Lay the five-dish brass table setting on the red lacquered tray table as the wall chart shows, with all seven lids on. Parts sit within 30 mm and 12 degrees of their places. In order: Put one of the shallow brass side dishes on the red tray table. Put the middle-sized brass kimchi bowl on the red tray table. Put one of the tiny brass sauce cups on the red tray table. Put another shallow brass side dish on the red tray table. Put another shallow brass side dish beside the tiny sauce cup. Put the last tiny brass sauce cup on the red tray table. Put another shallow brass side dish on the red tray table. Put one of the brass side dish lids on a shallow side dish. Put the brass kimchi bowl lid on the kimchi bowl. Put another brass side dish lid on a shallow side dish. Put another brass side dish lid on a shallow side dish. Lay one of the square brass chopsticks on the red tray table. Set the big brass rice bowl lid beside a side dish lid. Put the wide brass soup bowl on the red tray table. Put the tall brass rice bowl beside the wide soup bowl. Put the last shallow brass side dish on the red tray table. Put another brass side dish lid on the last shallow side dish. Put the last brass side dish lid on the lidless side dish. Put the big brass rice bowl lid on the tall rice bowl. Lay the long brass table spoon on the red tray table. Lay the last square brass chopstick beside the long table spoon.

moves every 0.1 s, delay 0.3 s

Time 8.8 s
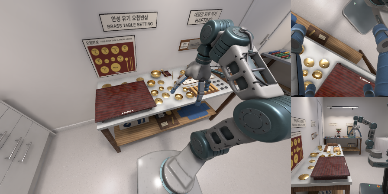C546 R559587347500600500400500491160t500407658i593500658m500593658r407500658e573550282

hold
B504500502
B513500506
B525500513
B537501519
B548501525
B556501527
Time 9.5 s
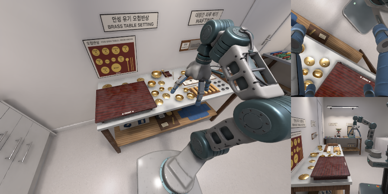C546 R559587347500600501400500491160t500407658i593500658m500593658r407500658e573550282

B561502529
B563502531
R499500500 B562502530
B559501527
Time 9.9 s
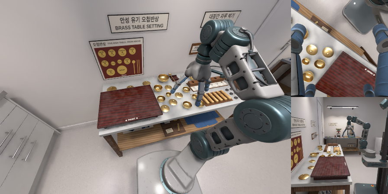C546 R559587347500600500400500491160t500407658i593500658m500593658r407500658e573550282

B554501525
B546501522
B536501518
B524500511
